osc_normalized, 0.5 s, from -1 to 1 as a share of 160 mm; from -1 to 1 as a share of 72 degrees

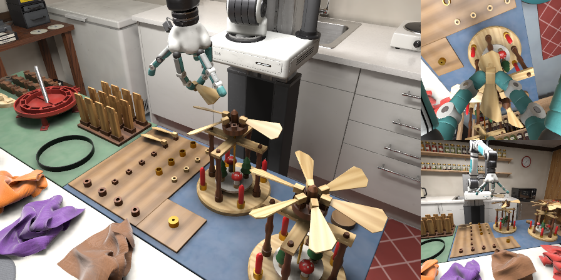R 529 118 1142, -8 4 -100, -27 96 6, 152, tips 0 -118 127, 112 -36 129, 7 10 148, -72 99 125, -12 -4 149. Base. Camera 1142 616 1509, -66 -49 -57, -58 81 -2

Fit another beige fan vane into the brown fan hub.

[-0.042, 0.415, 0.005, 0.047, -0.012, 0.486, -0.73, 0.000, 0.000, 0.000, 0.000, 0.000, 0.000, 0.000, 0.000, 0.000, 0.000, 0.000, 0.000, 0.000, 0.000, 0.000, 0.000, 0.000, 0.000]
